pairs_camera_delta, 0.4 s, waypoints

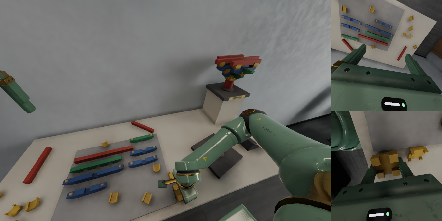R 71 355 485, 1 78 62, -39 -57 72, 57. L -389 7 250, 0 79 61, -92 24 -31, 110. Base. Head -23 38. Camera 599, 0 -79 -62

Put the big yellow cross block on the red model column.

R: position x=+0 y=-4 z=-2 rotation rx=+0.1 ry=+0.0 rz=+0.1 grip=-10 | L: position x=+0 y=+0 z=+0
